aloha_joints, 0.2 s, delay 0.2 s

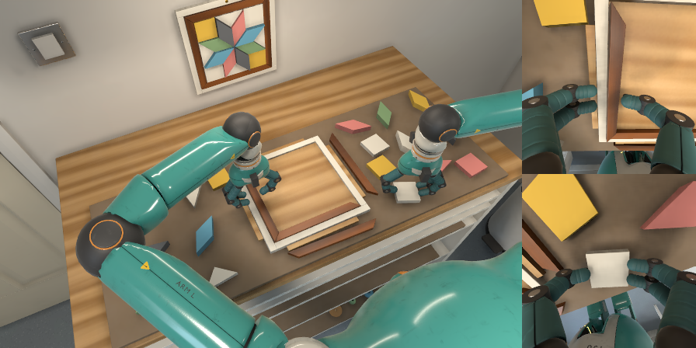R joints 96 80 -58 136 -81 91 13, 366 -203 25, -1 0 -100, -40 -92 0, 46, tips 0 -33 131, 12 31 131, -12 31 131. L joints 121 66 -85 106 -76 83 -25, 494 144 48, 0 -3 -100, -2 -100 3, 30, tips 0 24 129, 12 -23 131, -12 -23 130. Torso joints 391. Base. Camera 42 270 778, 56 -18 -81, -39 -92 -6
[2.114, 1.146, -1.485, 1.850, -1.327, 1.441, -0.445, 0.24, 0.000, 0.024, 0.129, 0.012, -0.023, 0.131, -0.012, -0.023, 0.130, 1.673, 1.400, -1.012, 2.373, -1.422, 1.592, 0.222, 0.37, 0.000, -0.033, 0.131, 0.012, 0.031, 0.131, -0.012, 0.031, 0.131, 0.391, 0.000, 0.000, 0.000]

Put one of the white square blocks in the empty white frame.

[2.103, 1.185, -1.470, 1.774, -1.319, 1.483, -0.666, 0.25, 0.000, 0.025, 0.129, 0.012, -0.024, 0.131, -0.012, -0.024, 0.130, 1.789, 1.333, -1.008, 2.328, -1.335, 1.653, 0.248, 0.25, 0.000, -0.028, 0.128, 0.012, 0.027, 0.129, -0.012, 0.026, 0.129, 0.391, 0.000, 0.000, 0.000]
